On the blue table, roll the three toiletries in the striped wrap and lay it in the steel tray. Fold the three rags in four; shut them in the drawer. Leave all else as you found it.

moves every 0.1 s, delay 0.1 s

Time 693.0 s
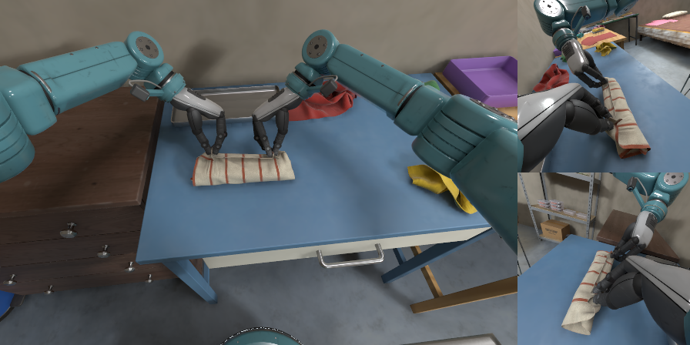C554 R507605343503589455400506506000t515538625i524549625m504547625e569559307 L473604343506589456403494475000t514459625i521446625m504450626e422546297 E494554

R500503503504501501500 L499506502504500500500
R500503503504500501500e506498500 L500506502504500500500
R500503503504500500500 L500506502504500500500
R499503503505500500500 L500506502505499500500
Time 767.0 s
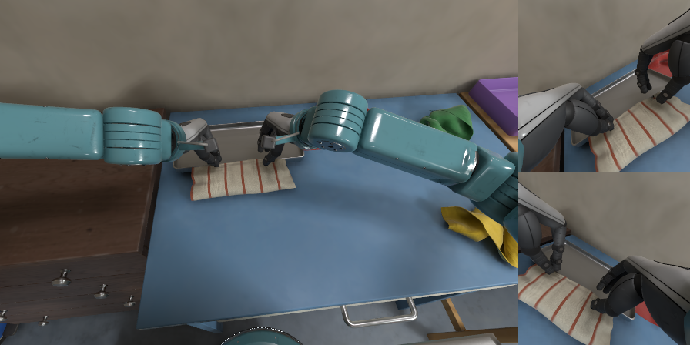C554 R504601337468595498481496598026t515526625i521566626m504568625e592572293 L477601333531595502508500400000t515460625i521451625m504450625e396537285 E494554

R501500509506484502500 Lt501496499
R501499509506484502500
R501500509507484502500
R501500510507484502500 Li500499500
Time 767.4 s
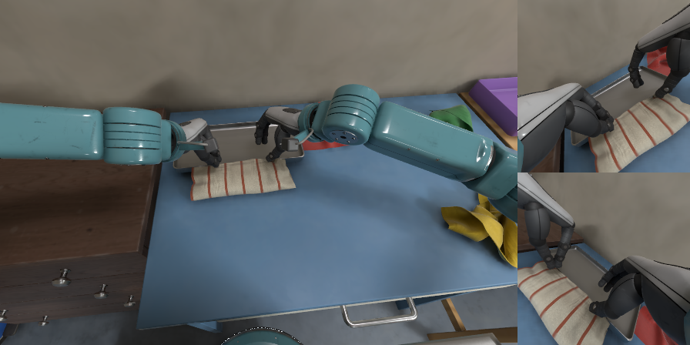C554 R504601341467594499459487590033t515523625i521571625m504571626e597570292 L477601333531595502508500400000t515461625i521452625m504450625e396537285 E494554

R501500509506484502500 Lt501496498
R502500509506483502500
R501500509507483502500 Lt500495498
R501500510507484502500
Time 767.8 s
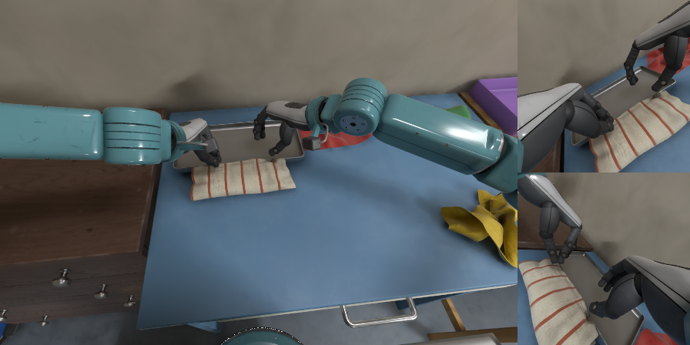C554 R505601345465593499439477576033t515523625i521571625m504571626e600567292 L477601333531595502508500400000t515461624i521452625m504451625e396537285 E494554

R502500510506484501500
R502500510506484501500
R501499510507484502500
R501500509507484502500e492500505
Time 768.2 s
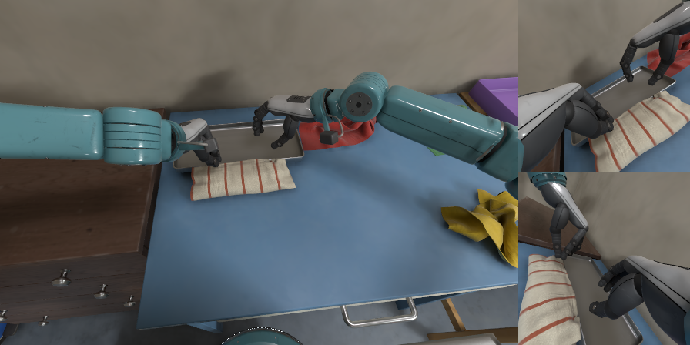C554 R505601349463593499424470557033t515523625i521571625m504571626e600564293 L477601333531595502508500400000t514461624i521452625m504450625e396537285 E494554

R501501509507483501500
R501500509507483501500
R500500509507483502500 Li501499500
R501500509507483502500 Lt501496499
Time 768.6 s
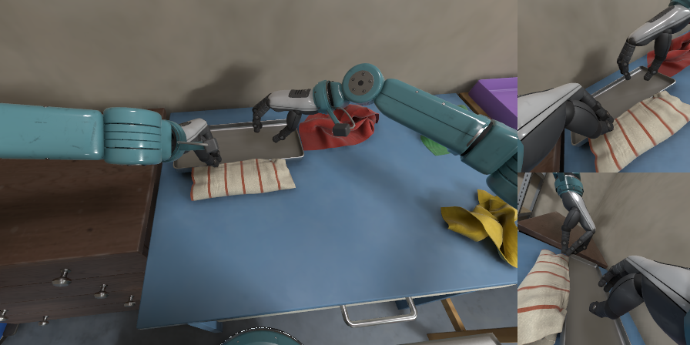C554 R506601353461592499413463534033t515523625i521571625m504571626e595566295 L477601333531595502508500400000t514461624i521452625m504450625e396537286 E494554

R501500509507484501500
R501500510507484501500
R501500510507484501500
R501500510507483501500
